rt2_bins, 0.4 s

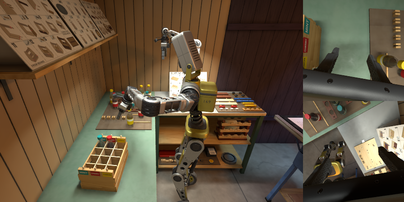R 302 -356 509, 0 0 -100, 0 -100 0, 110. L 501 221 222, 44 -3 -90, 0 -100 3, 66. Base. Camera 60 1130 826, 21 -87 -45, -97 -23 0

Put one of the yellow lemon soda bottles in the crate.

0 128 128 128 128 128 128 0 129 54 127 131 112 87 102 128 128 128
